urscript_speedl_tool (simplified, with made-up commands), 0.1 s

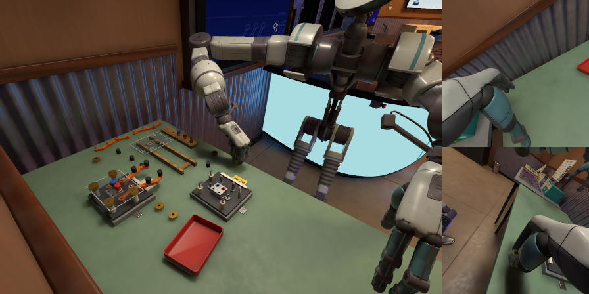R 94 570 752, 1 100 1, 66 0 -75, 2, tips 20 42 153, 24 74 155, 9 54 83. L 311 359 222, -1 100 0, 55 1 84, 119, tips 21 14 152, 30 -130 154, 6 -130 154. Base. Camera 600, 2 56 83, 100 -4 0

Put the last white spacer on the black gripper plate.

right: speedl(in_tool([-0.026, 0.030, -0.097, -0.02, 0.00, 0.34]), a=5)
right: rq_move(255)
right: set_thumb([0.000, 0.000, 0.000])
right: set_index([0.000, 0.000, 0.000])
right: set_middle([0.000, 0.000, 0.000])
left: speedl(in_tool([0.000, 0.000, 0.000, 0.00, 0.00, 0.00]), a=5)
left: rq_move(0)
left: set_thumb([0.000, 0.000, 0.000])
left: set_index([0.000, 0.000, 0.000])
left: set_middle([0.000, 0.000, 0.000])
set_base([0.000, 0.000, 0.00])
